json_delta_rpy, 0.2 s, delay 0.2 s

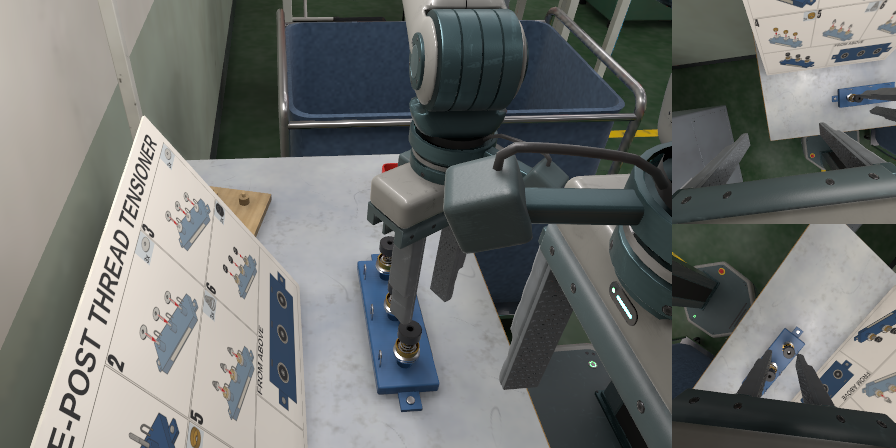R 515 157 120, 0 1 -100, 88 48 0, 44. L 505 404 245, 0 0 -100, 0 -100 0, 128. Base. Camera 656 531 555, -9 -75 -66, -99 10 2

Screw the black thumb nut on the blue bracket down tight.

{"right": {"position": {"x": -24.3, "y": -16.3, "z": 15.5}, "rotation": {"roll": -0.1, "pitch": -0.1, "yaw": 4.6}}}
